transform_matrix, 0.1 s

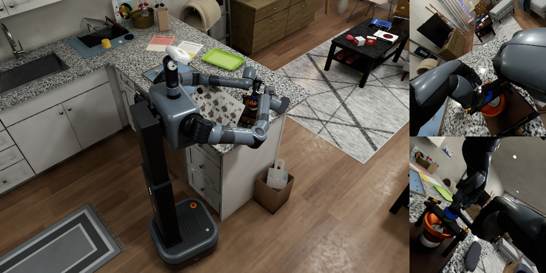R 709 109 212, 29 49 -82, 41 71 57, 0, tips 17 37 123, 24 49 123, 6 57 125, -14 43 56. L 669 176 222, 0 -1 -100, -81 -59 1, 26, tips 17 -25 124, 25 -68 124, 6 -68 125, -13 -40 66. Base. Camera -353 -1154 1494, 31 63 -71, 89 -46 -2
right matrix: -0.862 0.415 0.291 0.709 0.507 0.709 0.490 0.109 -0.003 0.570 -0.822 0.212; gripper: 0.000; thumb: 0.017 0.037 0.123; index: 0.024 0.049 0.123; middle: 0.006 0.057 0.125; ring: -0.014 0.043 0.056
left matrix: 0.591 -0.807 -0.001 0.669 -0.806 -0.591 -0.009 0.176 0.007 0.007 -1.000 0.222; gripper: 0.026; thumb: 0.017 -0.025 0.124; index: 0.025 -0.068 0.124; middle: 0.006 -0.068 0.125; ring: -0.013 -0.040 0.066
base: 0.000 0.000 0.000

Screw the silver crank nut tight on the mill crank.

right matrix: -0.860 0.416 0.294 0.710 0.510 0.707 0.491 0.109 -0.003 0.572 -0.820 0.210; thumb: 0.018 0.047 0.120; index: 0.024 0.046 0.122; middle: 0.006 0.043 0.117; ring: -0.013 0.043 0.056
left matrix: 0.618 -0.786 -0.005 0.669 -0.786 -0.618 -0.001 0.176 -0.002 0.004 -1.000 0.221; thumb: 0.016 -0.025 0.124; index: 0.025 -0.067 0.124
